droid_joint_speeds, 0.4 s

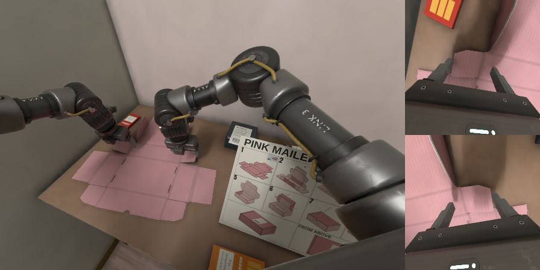R joints 97 -3 -117 82 -70 -3 19, 569 -44 38, 22 -13 -97, -40 -92 3, 87. L joints 95 21 -117 71 -55 3 -60, 680 215 38, 25 -8 -97, -39 -92 -3, 87. Torso joints 694. Base. Camera 129 -17 592, 68 -15 -72, -22 -98 0

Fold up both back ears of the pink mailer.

[0.07, 0.35, 0.22, 0.44, 0.29, -0.32, 0.13, 0.38, 0.03, 0.15, 0.20, -0.10, 0.01, 0.53, -0.07, 0.38, -0.001, 0.000, 0.000, 0.000]
